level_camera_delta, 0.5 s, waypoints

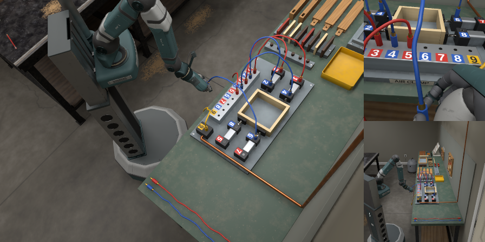R -72 1226 864, 34 83 45, 50 25 -83, 3, tips 18 32 108, 18 56 110, 7 45 63. Base. Camera 2100, -14 87 48, 99 16 0

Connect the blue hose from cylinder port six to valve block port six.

R538409469478483487497t502521486i506476482m500500501
